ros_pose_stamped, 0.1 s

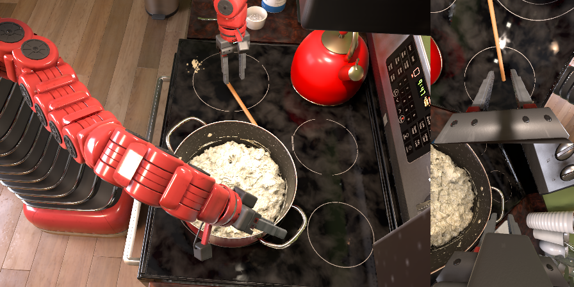R 781 -449 1092, 68 1 -73, 60 -58 55, 25. L 688 15 990, 8 -18 -98, -90 -43 1, 37. Camera 677 -659 1784, -3 49 -87, 100 7 0
right_pose: {position: {x: 0.7806, y: -0.4490, z: 1.0915}, orientation: {x: 0.827, y: 0.427, z: 0.328, w: 0.161}}
right_gripper: {position: 0.0246}
left_pose: {position: {x: 0.6878, y: 0.0149, z: 0.9895}, orientation: {x: 0.842, y: -0.530, z: 0.081, w: 0.054}}
left_gripper: {position: 0.0373}

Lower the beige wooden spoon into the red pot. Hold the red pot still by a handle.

right_pose: {position: {x: 0.7868, y: -0.4489, z: 1.0859}, orientation: {x: 0.814, y: 0.437, z: 0.343, w: 0.168}}
left_pose: {position: {x: 0.6885, y: 0.0160, z: 0.9826}, orientation: {x: 0.861, y: -0.499, z: 0.082, w: 0.050}}
